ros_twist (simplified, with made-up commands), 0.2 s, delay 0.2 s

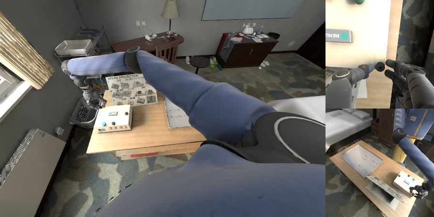R 868 200 926, 0 0 -100, 34 94 0, 28, tips 0 -26 176, 15 25 178, -15 24 178. Base. Head -26 53. Camera 127 -33 1649, 54 -26 -80, -43 -90 0

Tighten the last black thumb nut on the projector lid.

twist: {linear: {x: 0.002, y: 0.005, z: 0.004}, angular: {x: 0.00, y: 0.00, z: 1.95}}
gripper: {position: 0.028}
thumb: {thumb_x: 0.000, thumb_y: 0.000, thumb_z: 0.000}
index: {index_x: 0.000, index_y: 0.000, index_z: 0.000}
middle: {middle_x: 0.000, middle_y: 0.000, middle_z: 0.000}
cmd_vel: {linear: {x: 0.000, y: 0.000}, angular: {z: 0.00}}
head: {pan: 0.00, tilt: 0.00}
